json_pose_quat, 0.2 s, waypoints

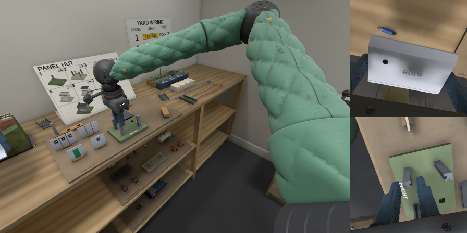R 706 -98 96, 1 0 -100, 95 31 1, 23. L 629 274 160, -16 -5 -98, 31 -95 0, 105. Camera 139 -42 481, 72 -41 -56, -49 -87 1
{"right": {"position": [0.706, -0.098, 0.096], "rotation": [0.003, 0.588, 0.809, 0.002], "gripper": 0.023}, "left": {"position": [0.629, 0.274, 0.160], "rotation": [0.014, 0.984, 0.155, -0.086], "gripper": 0.105}}

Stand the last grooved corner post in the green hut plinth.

{"right": {"position": [0.716, -0.079, 0.117], "rotation": [0.002, 0.588, 0.809, 0.001]}, "left": {"position": [0.628, 0.274, 0.161], "rotation": [0.014, 0.984, 0.154, -0.085], "gripper": 0.095}}
